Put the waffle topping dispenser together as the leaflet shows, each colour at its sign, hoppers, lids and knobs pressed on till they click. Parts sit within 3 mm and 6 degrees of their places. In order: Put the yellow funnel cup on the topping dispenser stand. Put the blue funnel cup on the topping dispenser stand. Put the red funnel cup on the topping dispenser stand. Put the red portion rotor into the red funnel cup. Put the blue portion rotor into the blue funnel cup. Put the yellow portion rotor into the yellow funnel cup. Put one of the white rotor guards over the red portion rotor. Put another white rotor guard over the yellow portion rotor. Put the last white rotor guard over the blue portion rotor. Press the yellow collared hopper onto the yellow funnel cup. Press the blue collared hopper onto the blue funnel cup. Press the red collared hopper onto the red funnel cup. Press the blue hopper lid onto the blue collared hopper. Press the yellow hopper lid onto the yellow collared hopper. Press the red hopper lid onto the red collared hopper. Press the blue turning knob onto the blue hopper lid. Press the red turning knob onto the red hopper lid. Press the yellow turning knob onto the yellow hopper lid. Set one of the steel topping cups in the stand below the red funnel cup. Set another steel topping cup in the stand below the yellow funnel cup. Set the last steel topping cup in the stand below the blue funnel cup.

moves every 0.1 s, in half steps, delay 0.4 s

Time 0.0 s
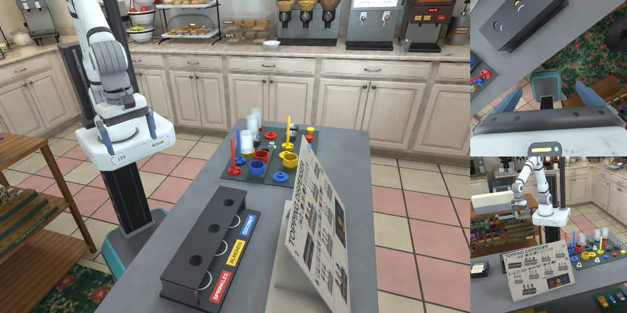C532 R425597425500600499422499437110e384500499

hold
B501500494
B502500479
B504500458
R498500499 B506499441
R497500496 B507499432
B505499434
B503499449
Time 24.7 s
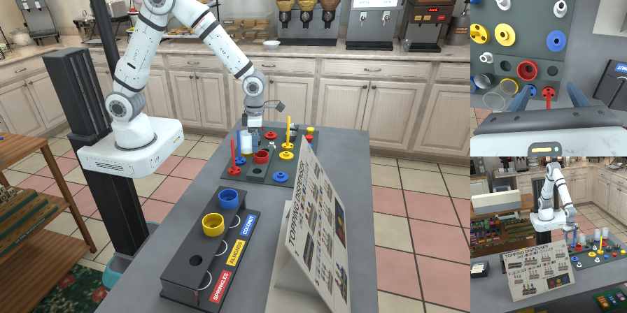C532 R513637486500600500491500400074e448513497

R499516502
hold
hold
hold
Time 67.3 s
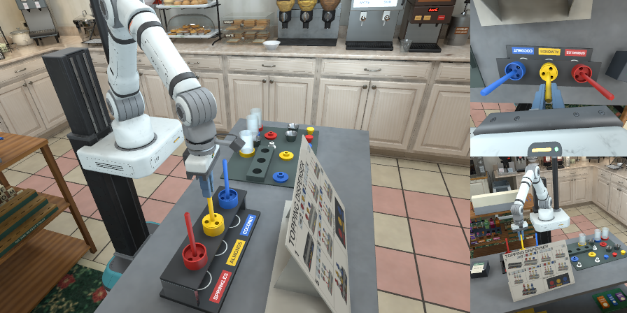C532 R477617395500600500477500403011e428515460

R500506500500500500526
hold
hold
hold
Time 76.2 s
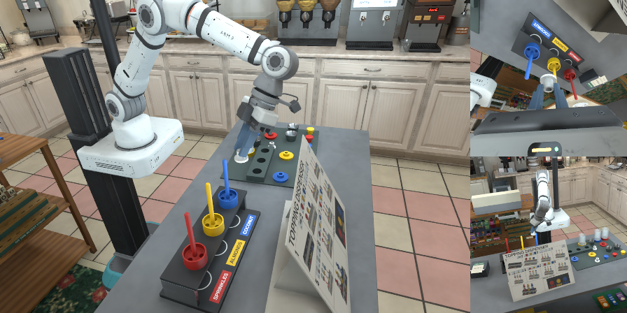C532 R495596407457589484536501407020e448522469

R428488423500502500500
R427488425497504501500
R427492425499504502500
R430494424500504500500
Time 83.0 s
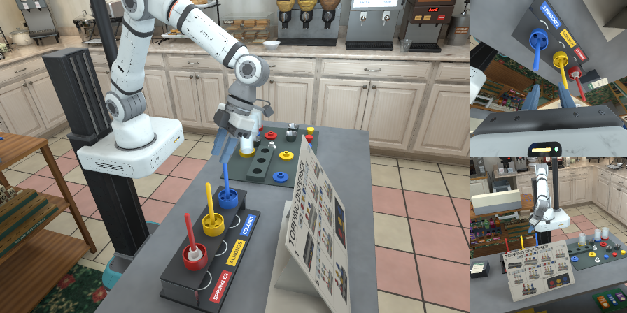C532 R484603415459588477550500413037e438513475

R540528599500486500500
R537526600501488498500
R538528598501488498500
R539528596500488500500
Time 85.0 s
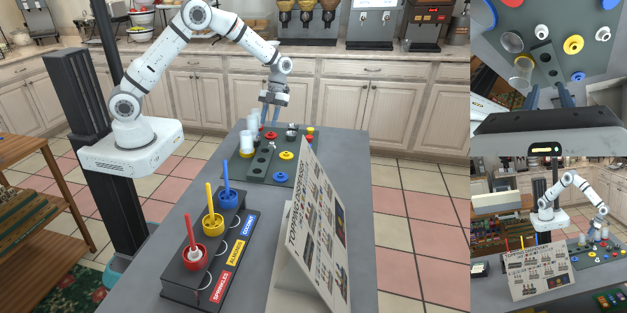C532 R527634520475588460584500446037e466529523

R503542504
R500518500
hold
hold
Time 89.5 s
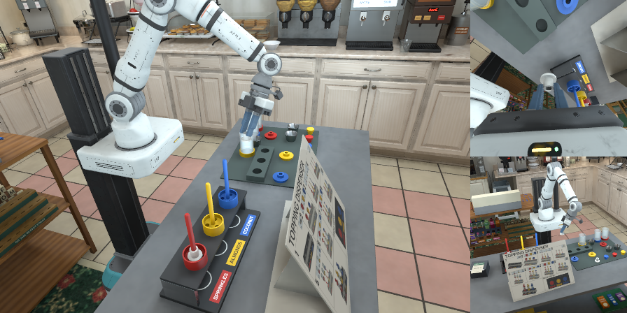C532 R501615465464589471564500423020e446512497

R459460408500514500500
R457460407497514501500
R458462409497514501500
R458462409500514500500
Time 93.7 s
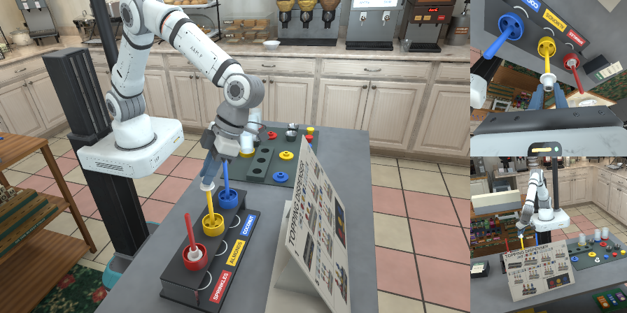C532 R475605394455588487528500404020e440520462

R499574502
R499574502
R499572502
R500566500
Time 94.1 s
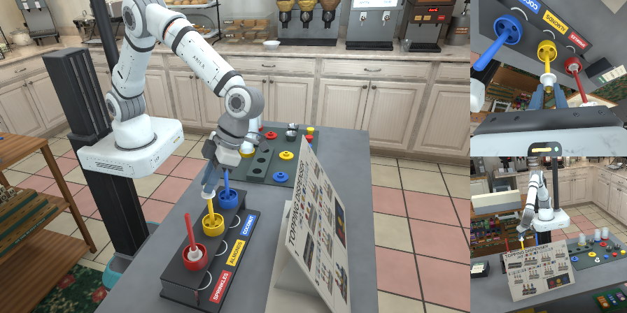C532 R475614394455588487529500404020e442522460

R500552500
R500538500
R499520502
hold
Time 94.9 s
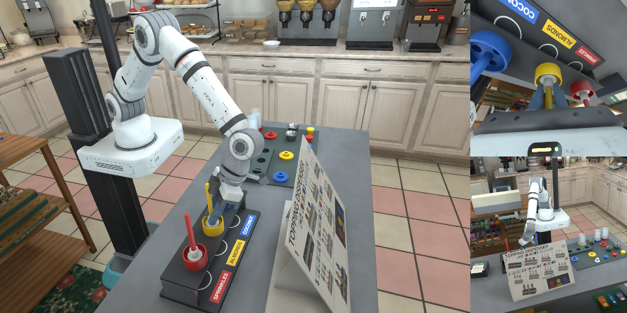C532 R475638394455588487529500404020e448532454

hold
R498498499
hold
R500494500
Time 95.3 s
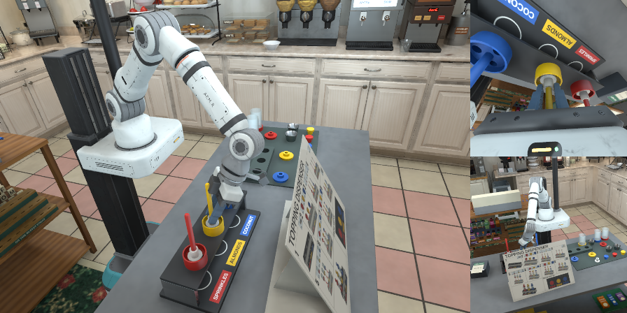C532 R475638394455588487528500404021e448532454

R500476500
R500452500
R500424500
R500406500
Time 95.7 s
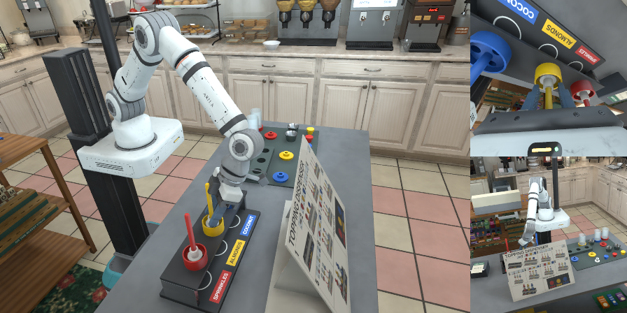C532 R475638394455588487528500404037e448532453

R500396500
R502394501
R506396506500498500500
R514406517500496500500
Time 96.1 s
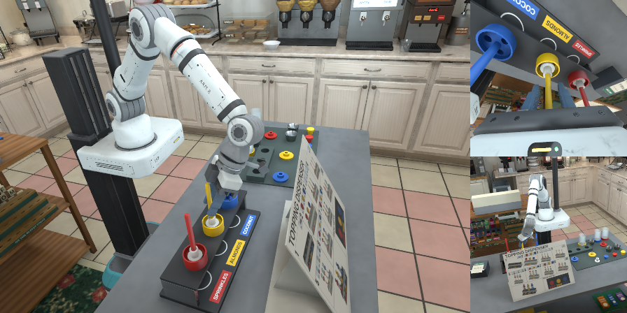C532 R475626394455588487528500404037e446528456

R534444543500492500500
R553488567500486500500
R563520577502484501500
R563534577502486501500
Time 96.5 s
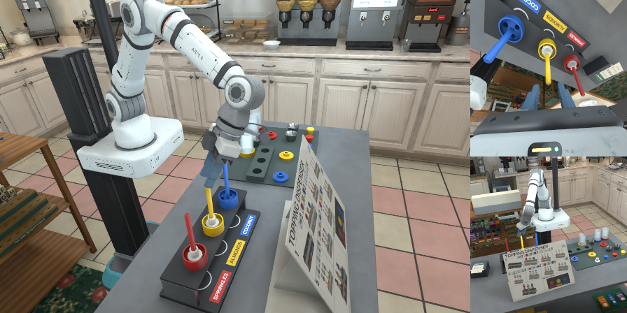C532 R476604395455588486529500404037e440520462

R561538576500486500500
R560538578500484500500
R560536578500484500500
R560538578501486498500
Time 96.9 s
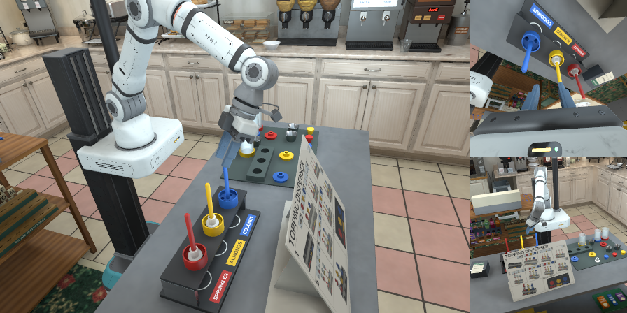C532 R487602409457588482538500407037e442517470

R561538576501486498500
R561536576500486500500
R561536576500484500500
R562538579500484500500
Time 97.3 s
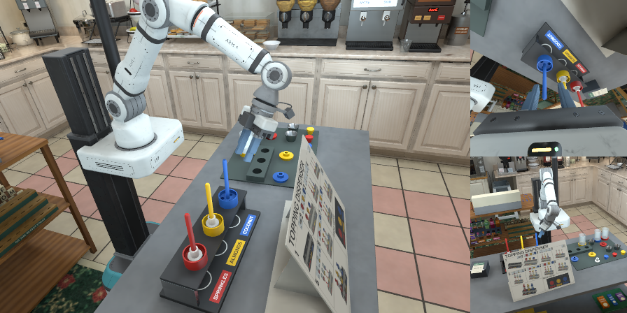C532 R501610425459588477548500412037e449519476

R560538578501484498500
R561538576501486498500
R561536576500486500500
R563536577500484500500
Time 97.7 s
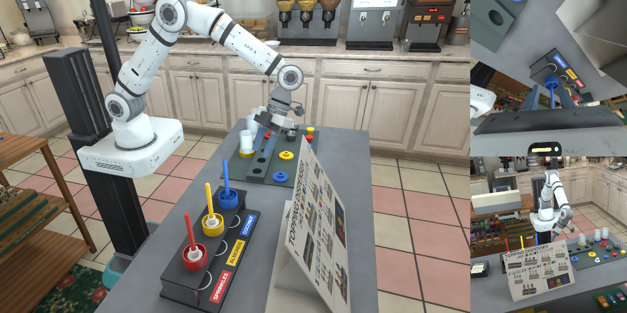C532 R514618442461588473558500418037e457523483

R563538577501484498500
R561538576503484499500
R561538576502486501500
R560538578500486500500
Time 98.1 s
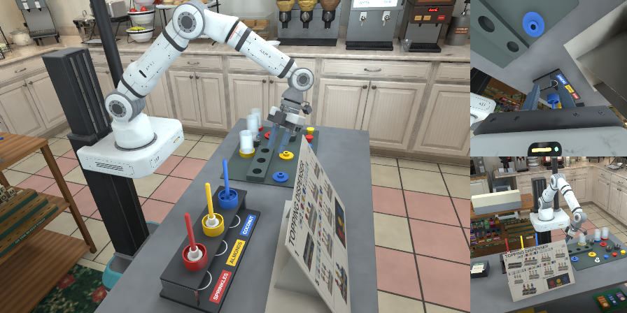C532 R527626458465588468566500425037e467530491

R560538578501484498500
R561536576501484498500
R563536577500484500500
R563540577500484500500
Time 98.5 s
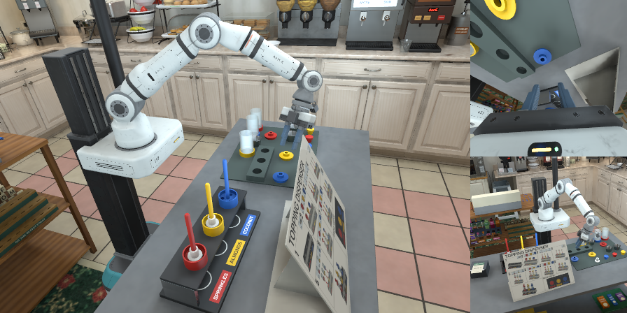C532 R541634475468588465574501433037e476540499

R557544571501486498500
R550546563501488498500
R535546541
R516544520500496500500
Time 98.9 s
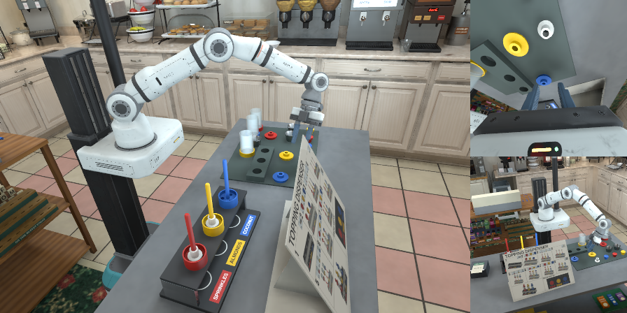C532 R554642492472588462582501442037e484553509

R504526505
hold
hold
hold
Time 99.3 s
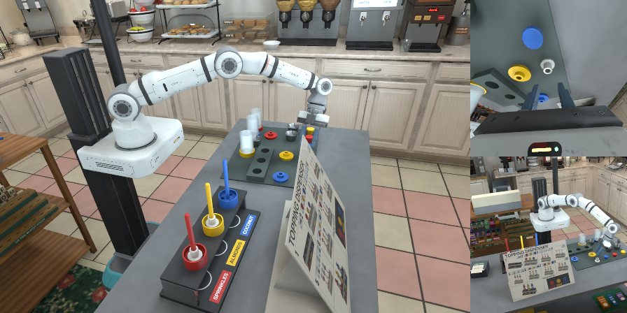C532 R563652503475588460586501448037e490569516

hold
hold
hold
R500498500
hold
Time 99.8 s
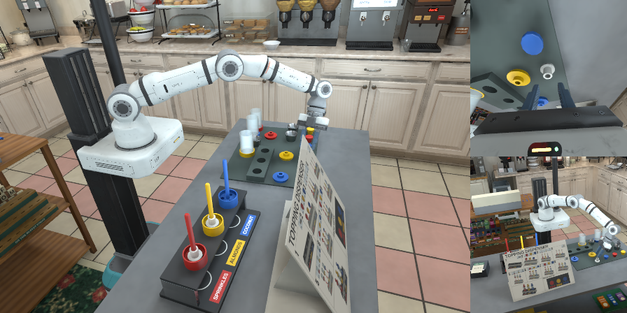C532 R564654503476588460586500449037e491572517

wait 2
R500518500
R500536500
R497544501
R497536501
R499520502
R500508500
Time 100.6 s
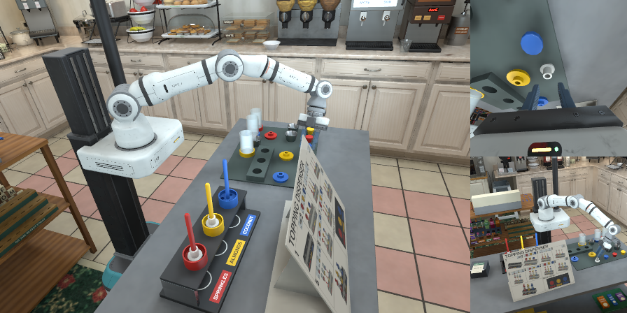C532 R564655503476588460586500449037e491573517

hold
hold
R500498500
hold
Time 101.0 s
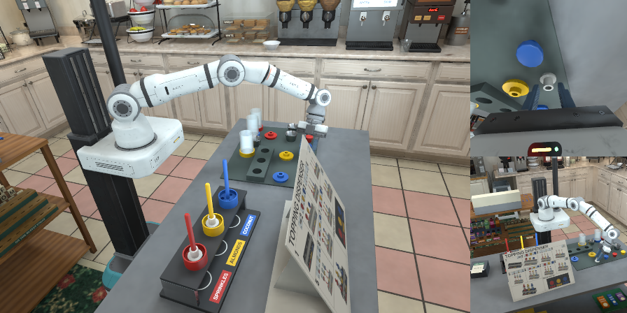C532 R564663504476588460586500449037e492577517

hold
hold
R500500500500500500478
hold
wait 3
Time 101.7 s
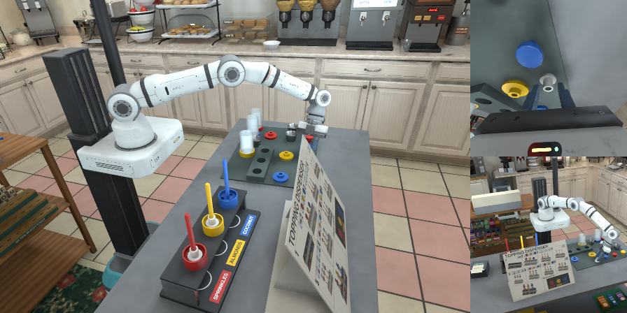C532 R564663504476588460586500449037e492577517

hold
R498486499
R498464499
R487444486
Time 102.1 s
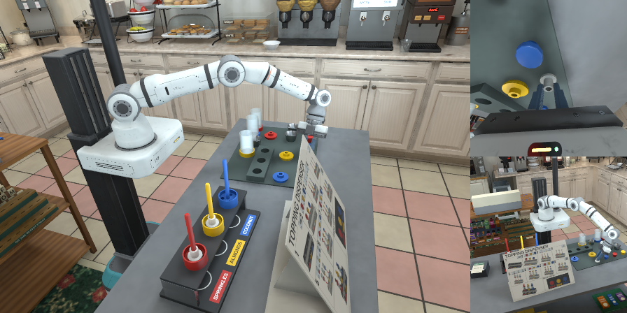C532 R564663504476588460586500449020e492577517

R469436465
R450436446
R440442434500502500500
R436446429
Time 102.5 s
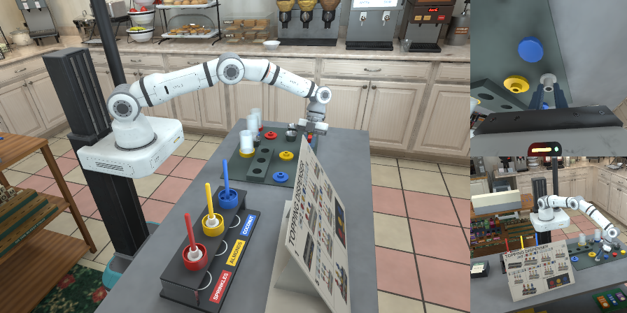C532 R563658503476588460586500449019e491575517

R436448429
R435448431
R437450432500502500500
R438450430
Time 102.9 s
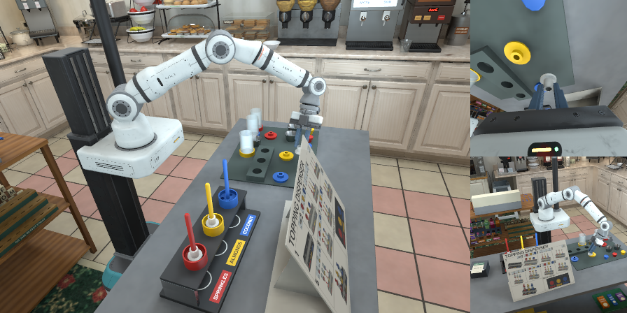C532 R553646491476589460586500448019e485555511

R436448429
R436448429
R436448429499502502500
R438450430
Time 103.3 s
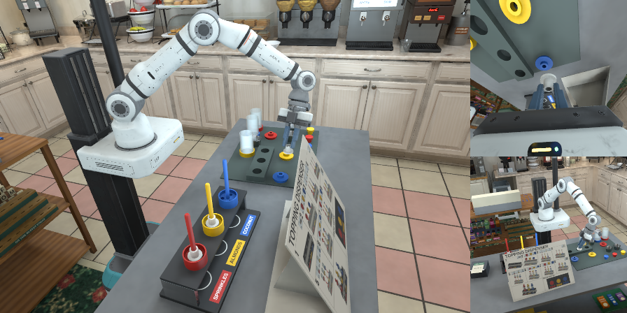C532 R539635476476589461585500448019e475538504

R438450430
R436450429
R436448429
R438450430500502500500
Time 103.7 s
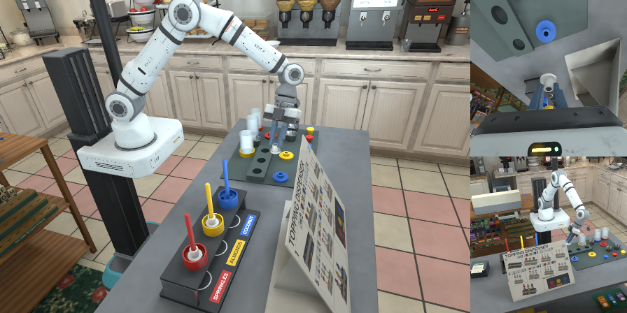C532 R525624461475589461585500447019e463525497

R438450430
R438450430
R438448430
R436450429
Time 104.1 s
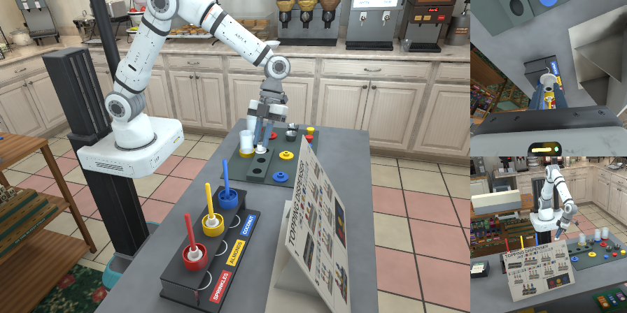C532 R511613446475589461585500447019e451516491

R436450429498502499500
R438450430
R438452430
R447472442
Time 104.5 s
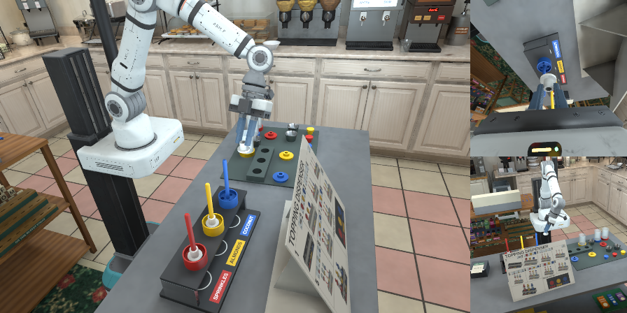C532 R498603431475589461584500446019e439510487

R464508460
R482528479
R495528493
R498516499
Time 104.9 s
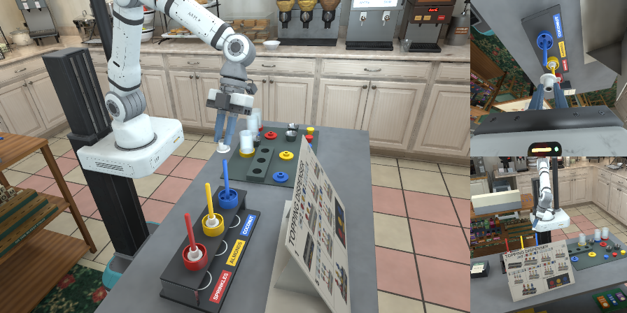C532 R484593416475589461584500446019e428506485

hold
hold
hold
hold
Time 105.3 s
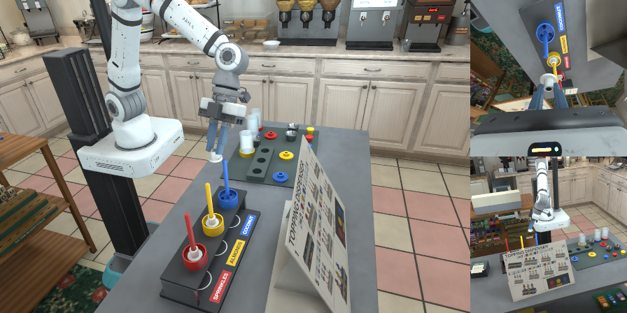C532 R481597412475588461584500446019e427506483

hold
R509504516
R520508531
R523516537
R520522531
R511522517
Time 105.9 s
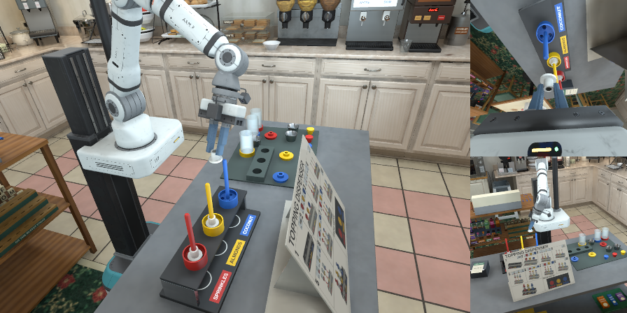C532 R481598412475588461584500445019e427506483

R505518507
R501514503
R500512500
hold
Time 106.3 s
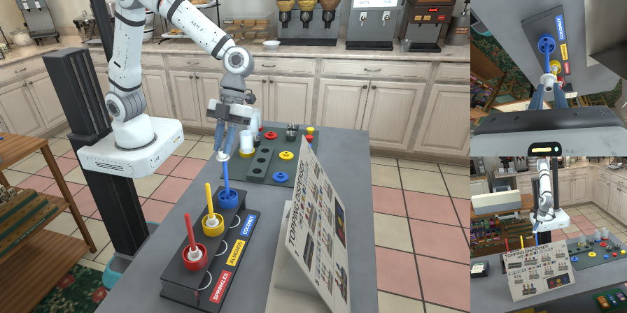C532 R485602419475588461584500446019e430506484

hold
R500504500
hold
hold
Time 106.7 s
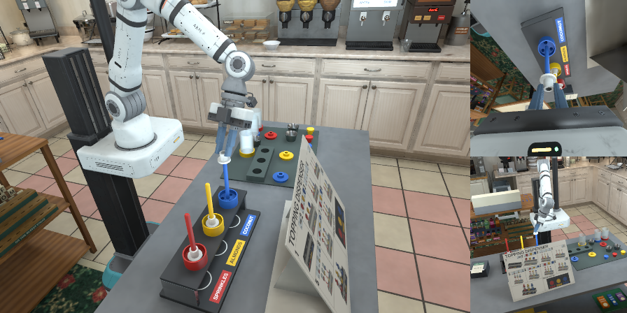C532 R486604419475588460584500446019e431507484

hold
R498522499
R498548499
R500566500
R499572502
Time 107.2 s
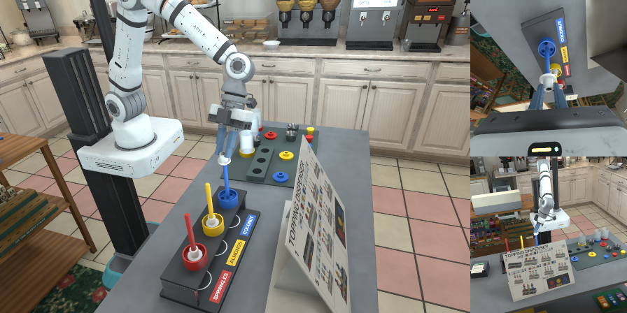C532 R486605419475588461584500446019e431507484

R499574502500502500500
R499574502
R500572500500500500500
R500566500
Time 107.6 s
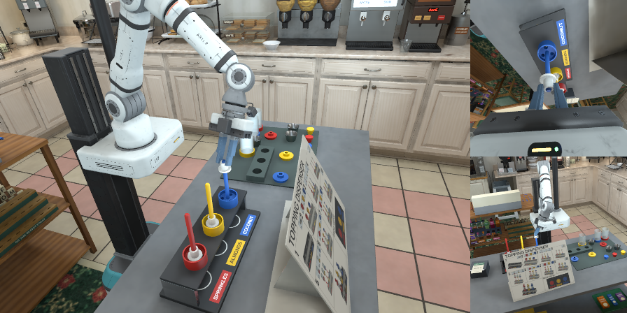C532 R486613419475588461584500445019e435509482

R499552502
R499538502
R498520499
R498506499
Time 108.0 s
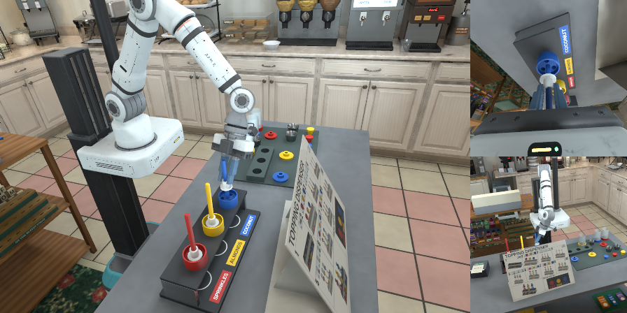C532 R486629419474588461583500445019e442515477

hold
hold
hold
R500498500500500500540
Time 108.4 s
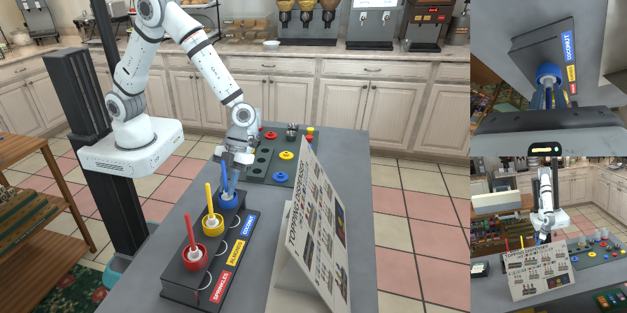C532 R486638419474588461584500445019e447518475

R500498500500500500540
R500500500500500500540
R500500500500500500540
R500500500500500500538
hold
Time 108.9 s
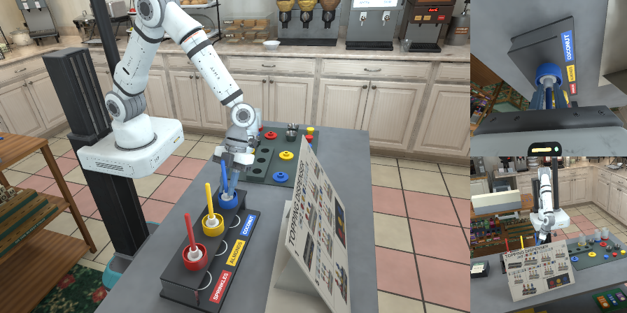C532 R486638419474588461584500445019e447518475

hold
hold
hold
hold
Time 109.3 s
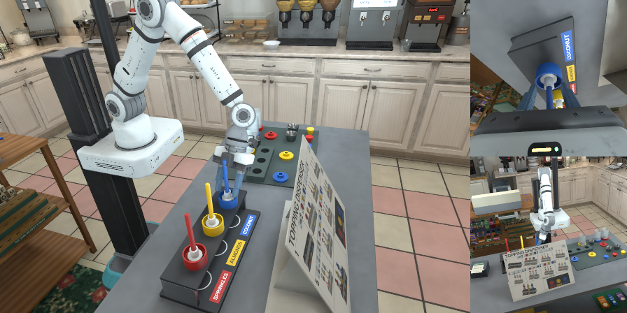C532 R486638419474588461584500445054e447518475

R500488500
R500466500
R500438500
R500416500
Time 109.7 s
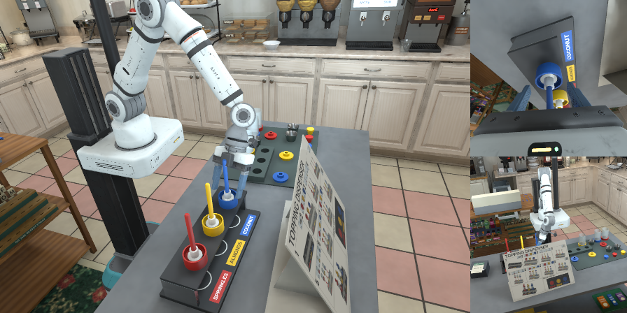C532 R486638419474588461584500445074e447518475

R500402500
R500398500
R502402508
R505416525503504499500
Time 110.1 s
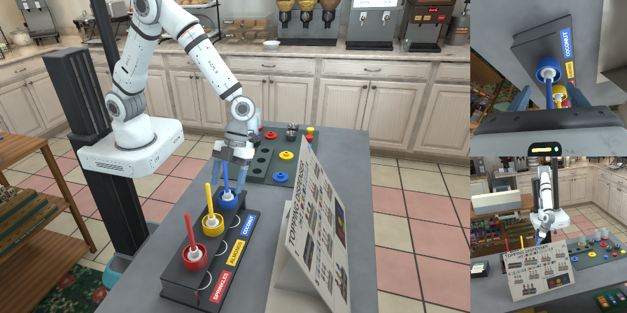C532 R486631419475588461584500445074e443515477

R509448550505508496500
R512492579508510493500
R516520597509514491500
R518530603510516490500
